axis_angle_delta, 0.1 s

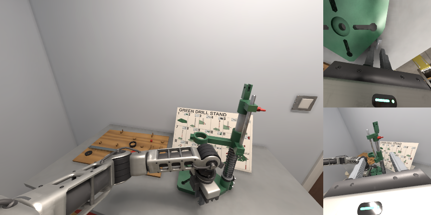R 410 -277 370, 60 80 -3, 80 -60 0, 70. L 436 2 34, 0 0 -100, -80 -60 0, 17. Base. Head 22 20. Camera 126 36 510, 87 36 -34, 38 -92 0

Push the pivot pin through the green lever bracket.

right position: 0.0 0.0 0.0
left position: 0.0 0.0 -1.5; rotation: -0.62 -0.78 -0.02 0.1
base: 0.0 0.0 0.0
